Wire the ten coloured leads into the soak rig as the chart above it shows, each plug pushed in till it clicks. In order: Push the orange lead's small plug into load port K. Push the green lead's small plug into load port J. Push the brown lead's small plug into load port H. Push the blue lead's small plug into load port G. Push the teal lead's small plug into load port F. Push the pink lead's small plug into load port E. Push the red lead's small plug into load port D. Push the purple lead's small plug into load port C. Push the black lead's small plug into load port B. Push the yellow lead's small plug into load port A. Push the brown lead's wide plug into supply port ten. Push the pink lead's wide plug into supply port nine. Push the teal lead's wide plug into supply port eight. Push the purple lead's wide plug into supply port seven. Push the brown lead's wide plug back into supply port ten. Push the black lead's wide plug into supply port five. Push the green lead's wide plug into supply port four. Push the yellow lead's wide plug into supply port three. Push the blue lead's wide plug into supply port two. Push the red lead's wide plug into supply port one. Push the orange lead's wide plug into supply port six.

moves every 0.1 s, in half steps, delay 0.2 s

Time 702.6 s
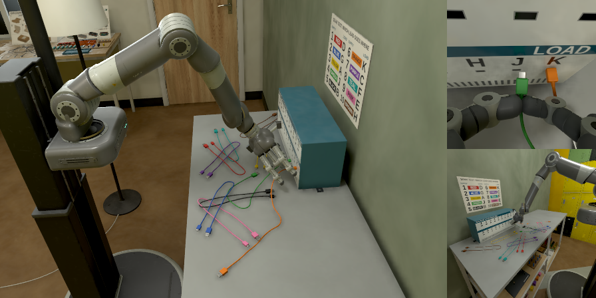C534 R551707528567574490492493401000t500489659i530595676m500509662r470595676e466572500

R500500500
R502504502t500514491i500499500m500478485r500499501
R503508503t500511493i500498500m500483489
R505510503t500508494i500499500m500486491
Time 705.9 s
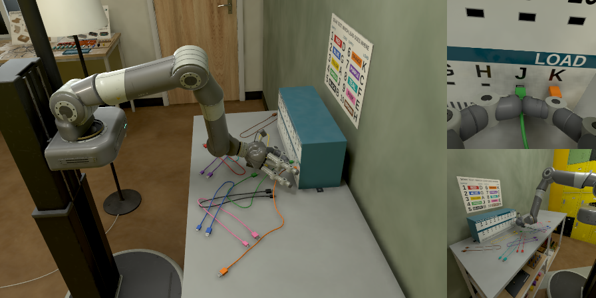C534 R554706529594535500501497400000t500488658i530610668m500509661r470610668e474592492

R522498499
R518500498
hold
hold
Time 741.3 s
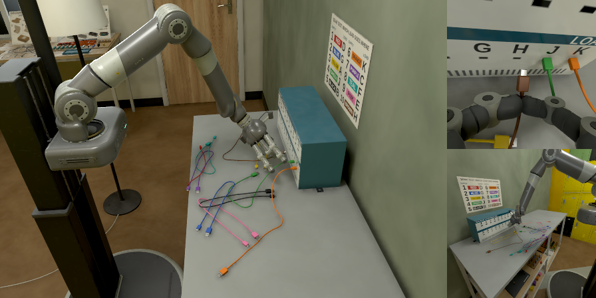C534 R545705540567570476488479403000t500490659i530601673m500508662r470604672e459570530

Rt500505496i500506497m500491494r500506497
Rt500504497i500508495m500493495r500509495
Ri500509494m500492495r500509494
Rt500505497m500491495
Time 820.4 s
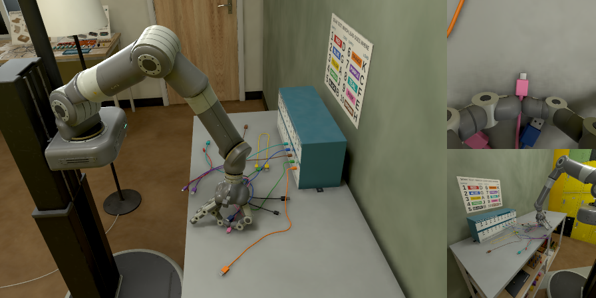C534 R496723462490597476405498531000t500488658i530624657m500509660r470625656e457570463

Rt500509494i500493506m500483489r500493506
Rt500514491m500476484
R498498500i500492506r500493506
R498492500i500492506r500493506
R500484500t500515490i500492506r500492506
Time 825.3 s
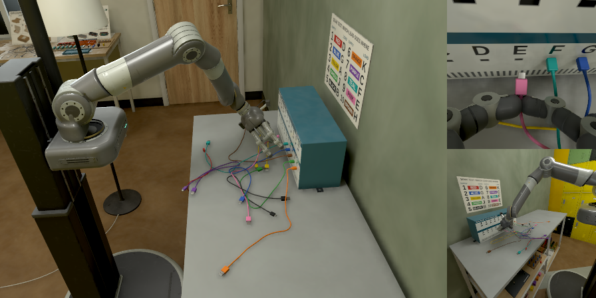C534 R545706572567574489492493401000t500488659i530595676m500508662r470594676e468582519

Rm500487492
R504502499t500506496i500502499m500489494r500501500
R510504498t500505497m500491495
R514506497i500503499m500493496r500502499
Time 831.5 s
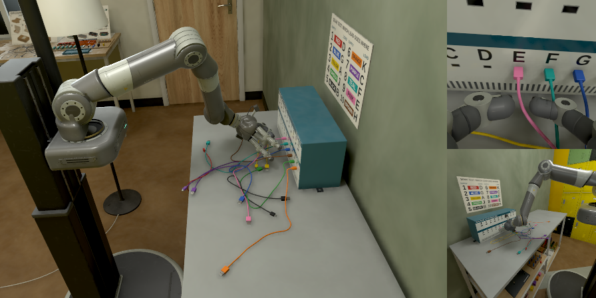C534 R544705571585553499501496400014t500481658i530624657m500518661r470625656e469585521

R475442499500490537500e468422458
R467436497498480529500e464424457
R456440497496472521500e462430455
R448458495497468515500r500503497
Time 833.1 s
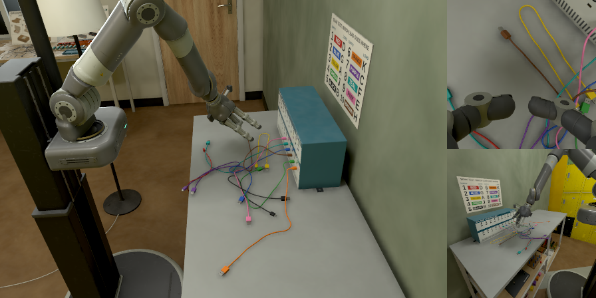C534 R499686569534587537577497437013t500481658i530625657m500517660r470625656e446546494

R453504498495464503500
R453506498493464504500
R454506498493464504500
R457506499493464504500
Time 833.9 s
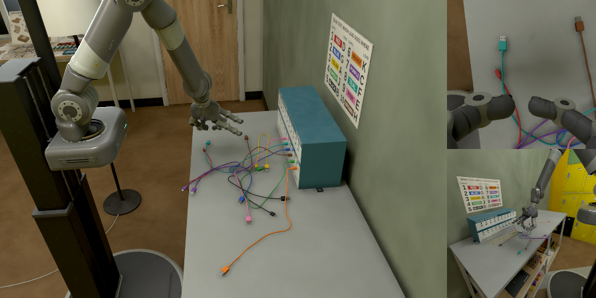C534 R477689568507591540599497489013t500481658i530625657m500517660r470625657e437539506

R478538501488466501500
R490558502487470499500
R505574505487474497500
R509576504489482498500
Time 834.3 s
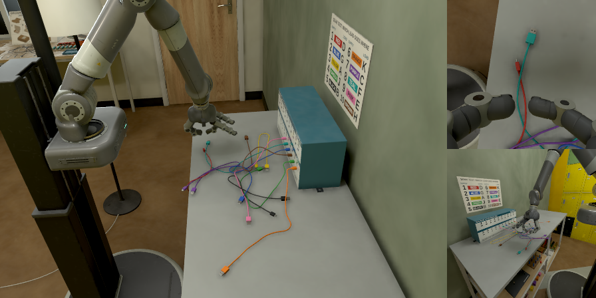C534 R471694568496594534599498517013t500481658i530625657m500517660r470625657e439542513

R504570501493490497500
R502558498495494497500
R502542500498496498500
R500522502
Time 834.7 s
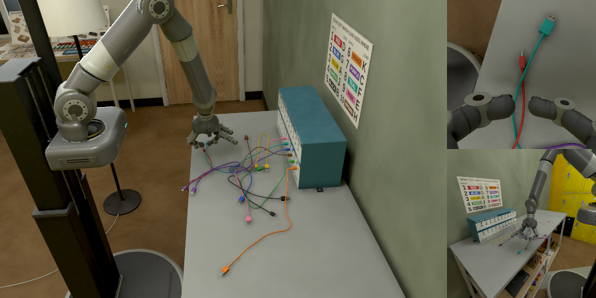C534 R472711569493596526595499532013t500481658i530625657m500517660r470625657e449554522

R500506500
hold
hold
R495502515498498498500m500499500
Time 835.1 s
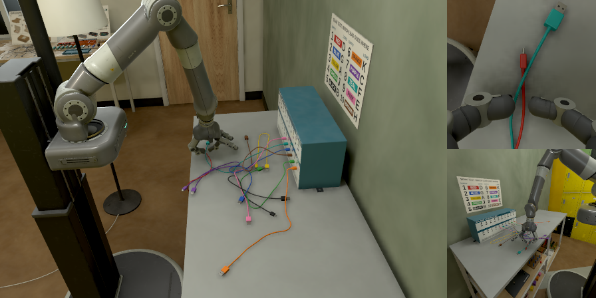C534 R472717569493597525594499534013t500481658i530625657m500517660r470625657e453558524

R492504528t500501500
R489504535495498497500
R491504533495496497500
R491504533495496497500
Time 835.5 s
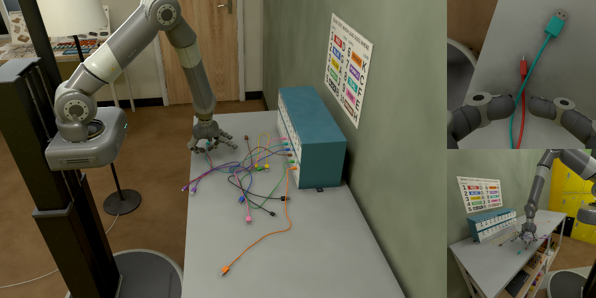C534 R471717572493597524594498534012t500481658i530625657m500517660r470625657e451559527

R492504530495496497500
R494510520
R497514505
R502514498
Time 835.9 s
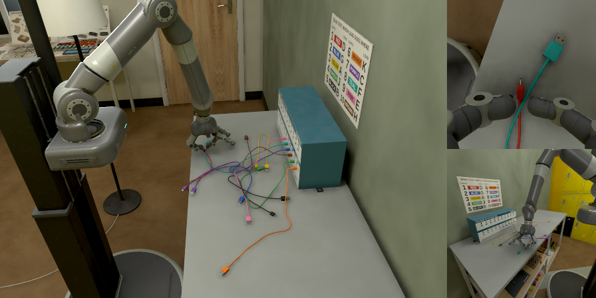C534 R469718579494598520593498537011t500482658i530625657m500517660r470625657e447559537

R502510498
hold
R500500500
hold
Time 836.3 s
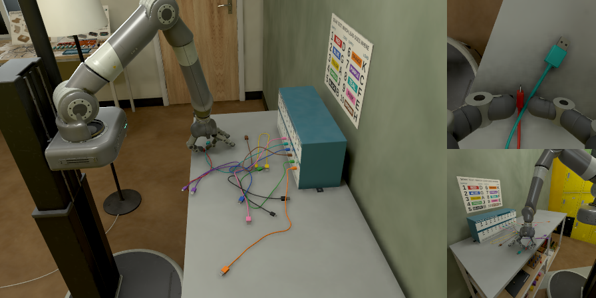C534 R469721579495598520593498537011t500482658i530625657m500517660r470625657e448562539

Rt500504500m500495500
hold
R500500500t500504500m500495500
Rt500504500m500494500
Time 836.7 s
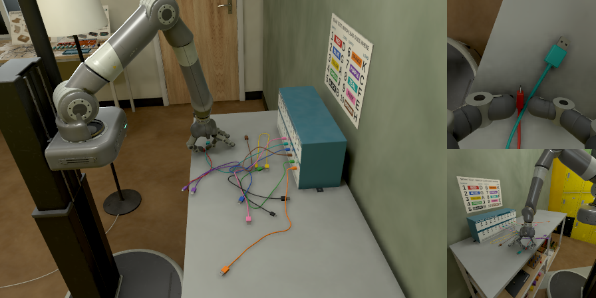C534 R469721580495598520593497537010t500482658i530625657m500516660r470625657e448562539

Rt500499500m500494499
Rm500497499
Rt500503499i500499501m500495497r500498501
Rt500505498i500496503m500494496r500494505
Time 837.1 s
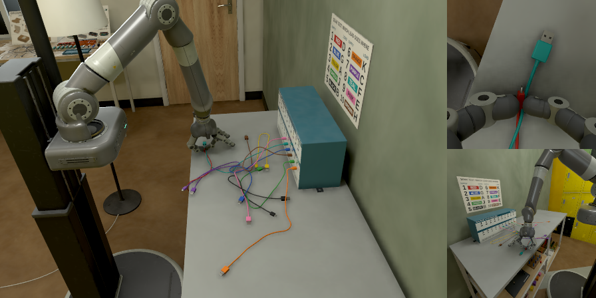C534 R469721580495598520593497537002t500485658i530625657m500511662r470625657e448561539

Ri500495505r500493506
Ri500495504
Ri500493505r500493505
Ri500494505r500493505
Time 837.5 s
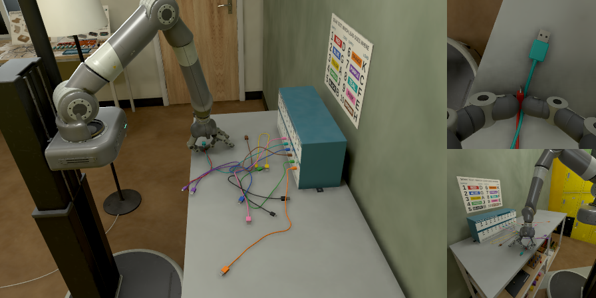C534 R469721580495598520593497537002t500485658i530621660m500510661r470620661e448562539

Ri500494505
R497496507500502500500i500495503
R491490516500506500500i500499500r500498502
R486486532500510500500i500501499m500494496r500498501
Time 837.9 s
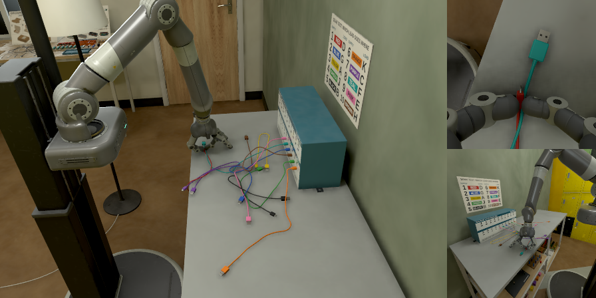C534 R469721580495598520593497537002t500485658i530615665m500510661r470613666e448562539

R485486546500516500500i500498502m500493496r500497502
R488490556500520500500t500505497i500494504m500492495r500496502
R490494559500520500500i500494504r500494503
R495498560500522500500t500506497m500491495r500493504
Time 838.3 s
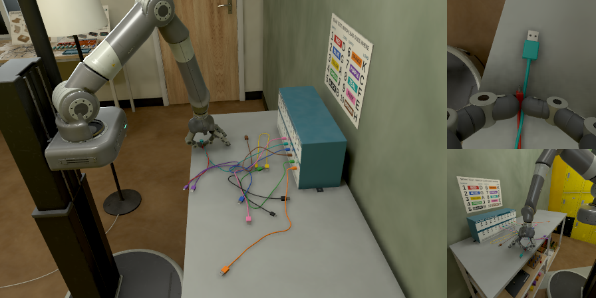C534 R466719586496598520595497530001t500485658i530613666m500510661r470610668e444560544

R501500561500526500500i500496502r500493504
R505502562500528500500t500507496i500495503m500490494r500494504
R511502561500528498500i500494503r500494503
R517502560500528498500i500494503r500495502e456522554
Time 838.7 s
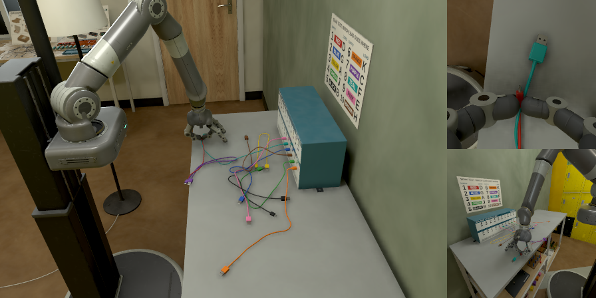C534 R465718598499598521599498515001t500486658i530607670m500509660r470604671e436561555

R521504559502528498500e460528552
R524506554502526500500i500495502r500498501e465532546
R525508548500522500500e472534541
R521508540500518498500i500496502r500498501
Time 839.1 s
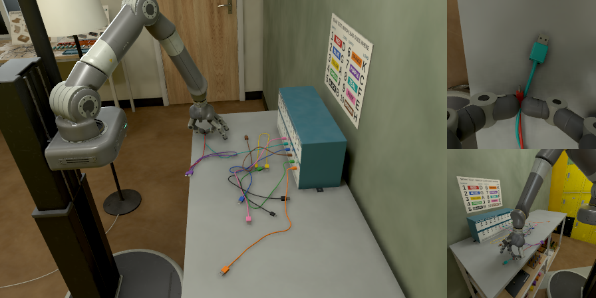C534 R469719613504598520599498490001t500486658i530599674m500510660r470596675e426567567

R517510531502514500500
R512510520502508502500t500506496i500502499m500491495r500500501
R508508507t500501498i500514493m500498497r500506497
Rt500496499i500517491m500506499r500512493
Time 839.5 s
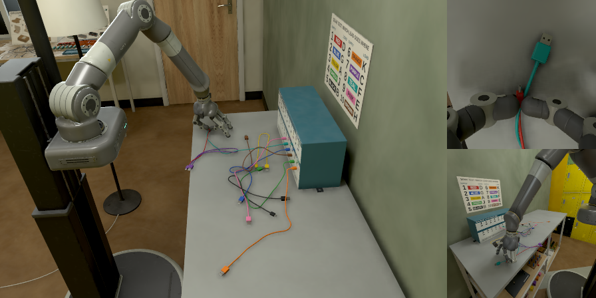C534 R474720622509598519596497474001t500486658i530595676m500510660r470598674e420573575

Rt500494500i500520487m500508500r500522485
Rt500494500i500515489m500509501r500521485
Ri500512490m500505501r500517487
Ri500508493m500502500r500507495
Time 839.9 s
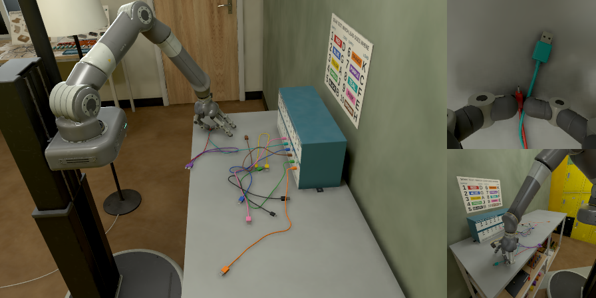C534 R475721623509598518596497473007t500483658i530612667m500514659r470610668e420574576

Ri500504496r500501499
R500496498
R499490496
R497486486502500500500
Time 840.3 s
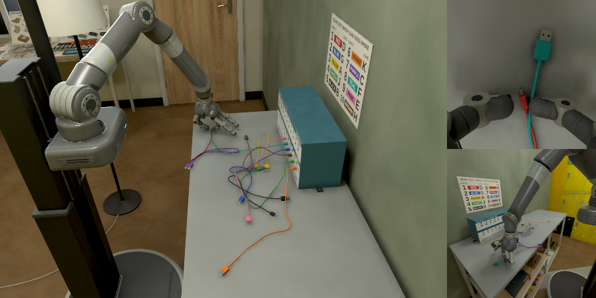C534 R475721623508598519596498473015t500480657i530624657m500518660r470625656e421574575

R492484473504500499500
R488486462506500499500t500501500i500500501m500498499r500500501
R488488455506500499500t500503499i500498502m500495498r500496504
R492492465506500501500t500501500i500499501m500498500r500499501
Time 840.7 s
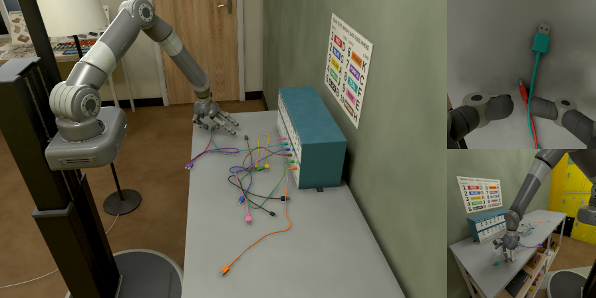C534 R474718620508598521596498473016t500479657i530624657m500518660r470625657e422570572

R497498484t500503499i500496504m500496499r500498502
Rt500500501i500502499m500502502r500502498
Rm500502501
hold
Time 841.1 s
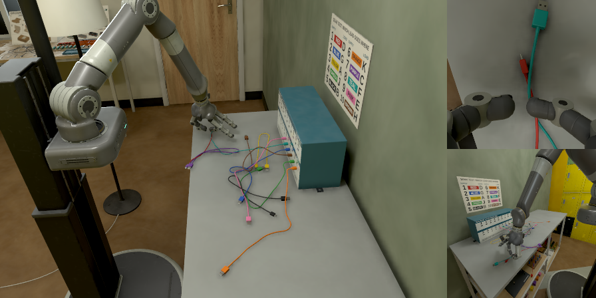C534 R472716613509596525596498473011t500481657i530623658m500515659r470622659e428564564

Ri500502498r500503497
hold
hold
hold
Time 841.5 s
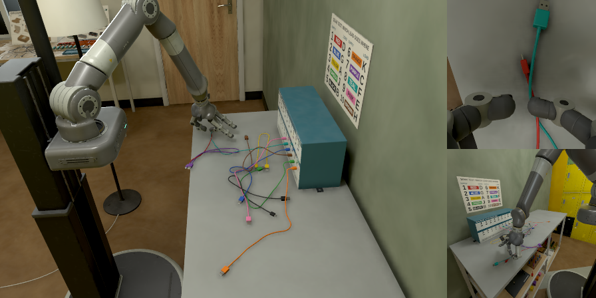C534 R472717613508597525596499473012t500481658i530623659m500517660r470622659e428565564

Rr500504496
hold
hold
hold
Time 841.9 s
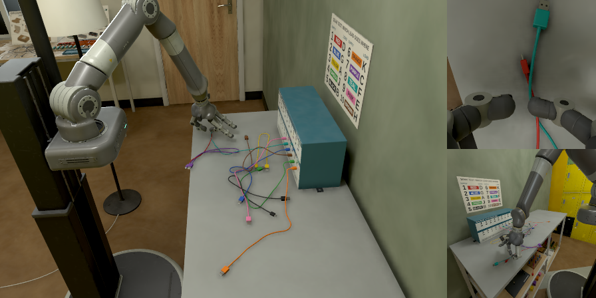C534 R472717613508597525596499473012t500481658i530623659m500517660r470622659e428565564

hold
hold
hold
hold
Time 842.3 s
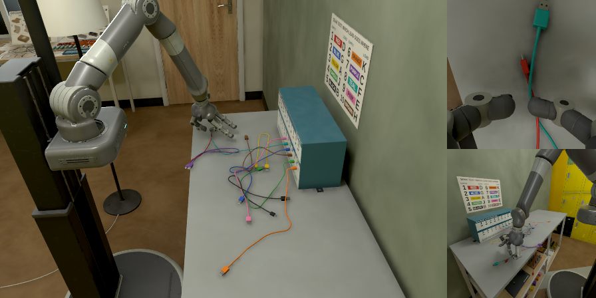C534 R472717613508597525596499473013t500481658i530623659m500517660r470622659e428565564

hold
hold
hold
hold
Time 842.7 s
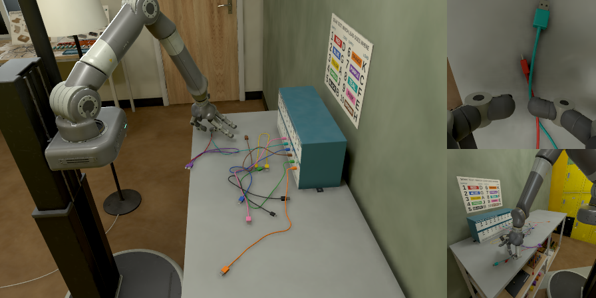C534 R472717613508597525596499473013t500481658i530623659m500517660r470622659e428565564

hold
hold
hold
hold
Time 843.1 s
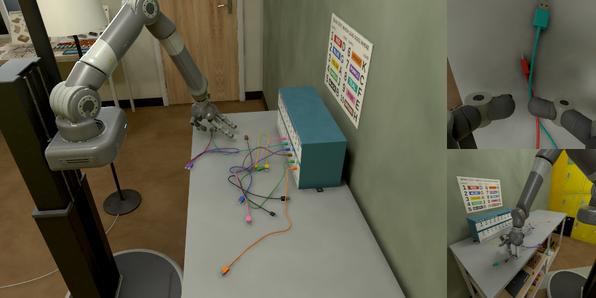C534 R472717613508597525596499473013t500481658i530623659m500517660r470622659e428565564

hold
hold
hold
hold
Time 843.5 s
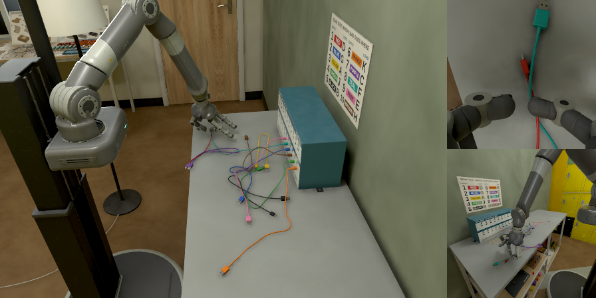C534 R472717613508597525596499473013t500481658i530623659m500517660r470622659e428565564

hold
hold
R510500518498504500500t500494500m500506500
R521502539494508501500
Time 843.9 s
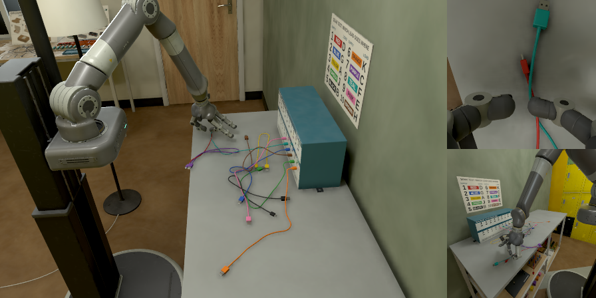C534 R472717613508597525596499473013t500481658i530623659m500517660r470622659e428565564

R523504548494508501500
R525504548494508501500
R526502544494510501500
R524502546494508501500
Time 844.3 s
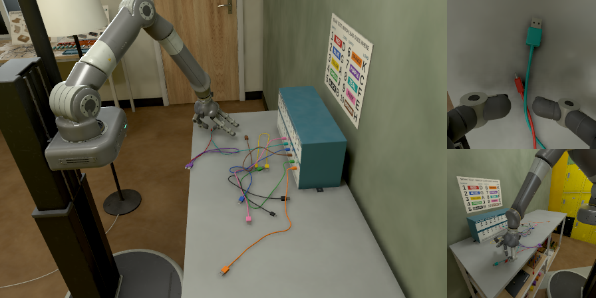C534 R476717620508597521595499469023t500476658i530623659m500522660r470622659e423570571

R525504548496508501500
R523506542496508501500
R516512527
R507518515
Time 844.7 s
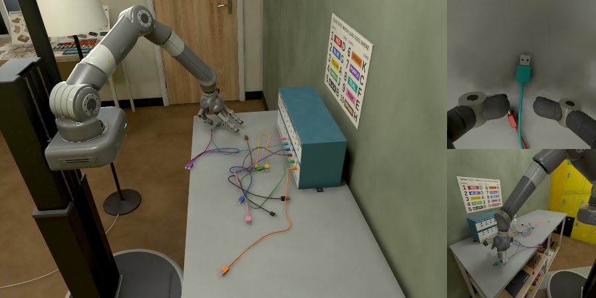C534 R481718630508598516593499462024t500475658i530623659m500523660r470622659e418580579

R501518506
R500512502
R500506500
hold
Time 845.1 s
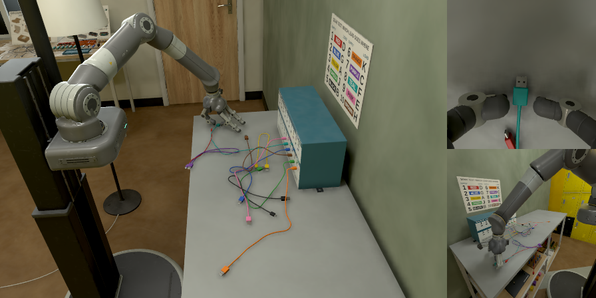C534 R484721634508599515592499461024t500475658i530623659m500523660r470622659e419587582

hold
Rt500505500i500502498m500496500r500503498
Rt500506500m500495500
Rm500495500
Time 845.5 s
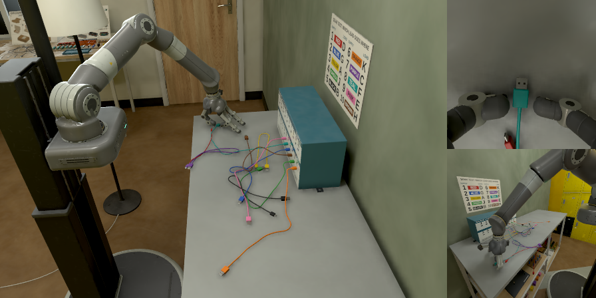C534 R484722635508598515592499461024t500475658i530623659m500523660r470622659e419587582

Rt500504500m500495500
Rt500503500m500495500
Rt500499500m500498500
Rt500500499i500502498m500497498r500499501
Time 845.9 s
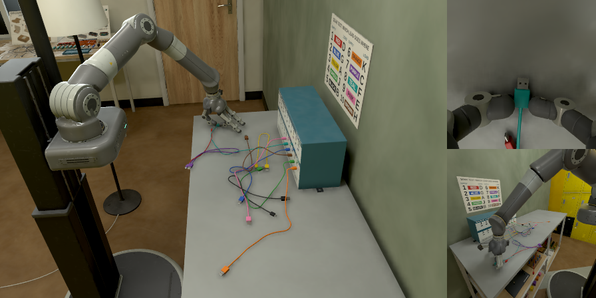C534 R484722635508598515592499461013t500481658i530622659m500517660r470624657e419587582

Rt500501498i500499501m500496497r500494505
Rt500503498i500497502m500495497r500493506
Ri500497502r500492506
Rt500503499i500497502m500496499r500492506
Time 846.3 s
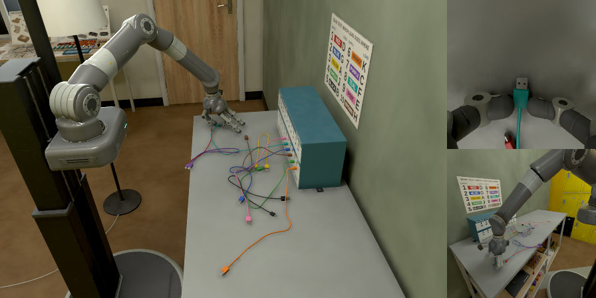C534 R484722635508598515592499461011t500481658i530621661m500515659r470621660e419587582

Ri500494504r500493505
Ri500493505
R498500500t500504498i500494505m500496498r500494504
R494488499500496500500i500494504m500495498r500493505
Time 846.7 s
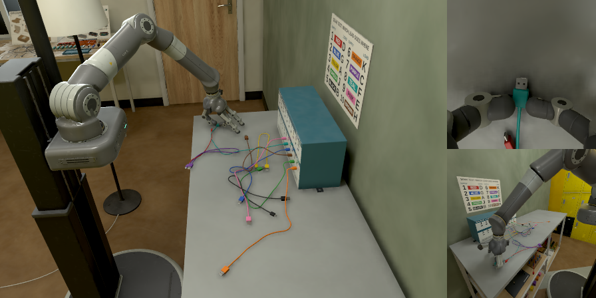C534 R484722634508598515592498461010t500481658i530615664m500515660r470616664e419587582

R487472497500490500500
R477466497500478502500t500505498m500493497r500492505
R467470497500470502500i500494503m500492496r500492504
R465480497500466500500t500506497i500493504m500491496r500492504
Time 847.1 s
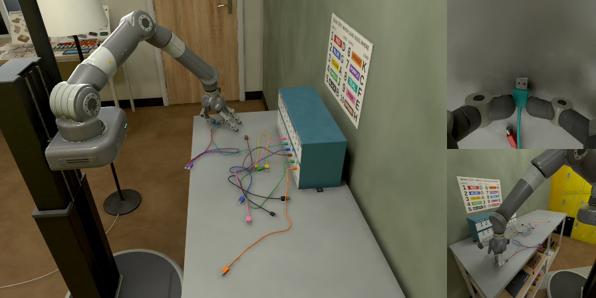C534 R482718634508598515594498466010t500481658i530608669m500515660r470609668e418584581

R463490500500464500500t500507497i500492505r500492504
R463498498500464500500i500493504
R464502495500464502500i500494503m500490495r500495503e505490493
R466508495498464502500e507496494
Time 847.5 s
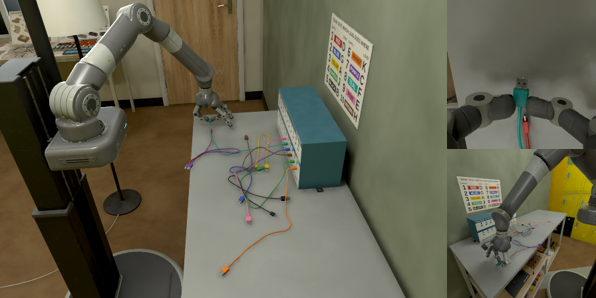C534 R473715634504598517600498493010t500482658i530601674m500515660r470600673e418576578

R466514495498464500500
R470518492500464500500
R472522492500466502500
R478524492500474502500i500498500r500499501
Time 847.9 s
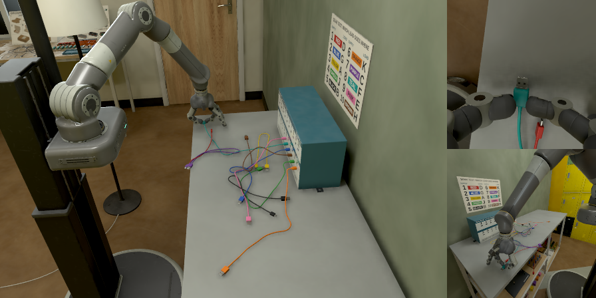C534 R466717633498599517598498521009t500482658i530596676m500515660r470596676e420575576

R485524495500484500500t500505497i500499500m500492496r500499500
R490518500500490502500t500502499m500497499
Rt500499500i500502500m500501500r500496502
Rt500498500m500502500r500496502
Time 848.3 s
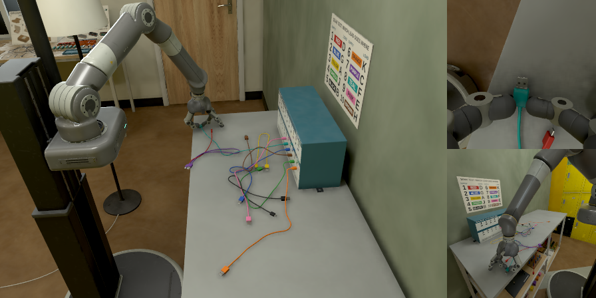C534 R462721631498599517593496537009t500482658i530594676m500515660r470601673e422575575

R497510503499498506500t500496500m500504500
Rt500495500m500505500
Rt500494500i500513492m500507500r500505497
Ri500517490m500505500r500514492
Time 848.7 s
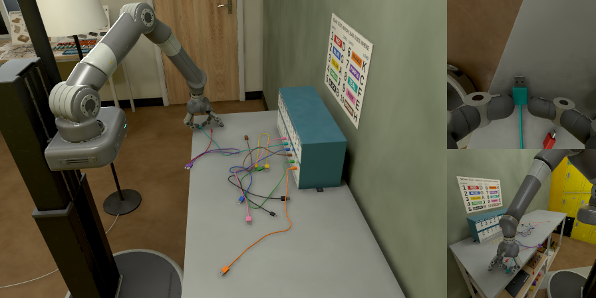C534 R462721631498598517593495537015t500479658i530597676m500517660r470602673e422575575

R498508502i500516490r500517489
Rt500499500i500515489r500516488
R502500498i500512491r500513489
R500490498i500509493
